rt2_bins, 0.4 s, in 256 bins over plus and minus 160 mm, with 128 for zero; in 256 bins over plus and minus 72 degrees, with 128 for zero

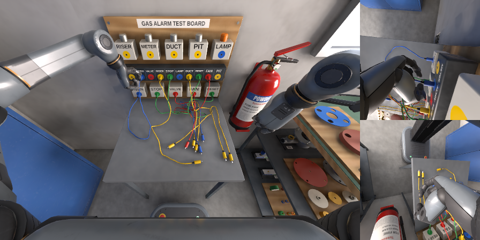R 407 -307 954, 63 -29 -72, -44 63 -64, 6, tips 17 30 108, 25 63 109, 6 44 75, -13 40 67. L 667 200 943, 57 -62 -54, 43 -33 84, 7, tips 17 -30 108, 25 -63 109, 6 -44 74, -13 -41 67. Base. Head 0 50. Camera 128 0 1280, 65 0 -76, 0 -100 0

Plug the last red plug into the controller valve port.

0 128 128 128 128 128 128 238 128 128 128 128 128 128 128 128 128 128 128 128 90 128 138 128 128 128 216 128 132 128 128 123 128 128 128 128 128 128 128 128 128 128 128 128
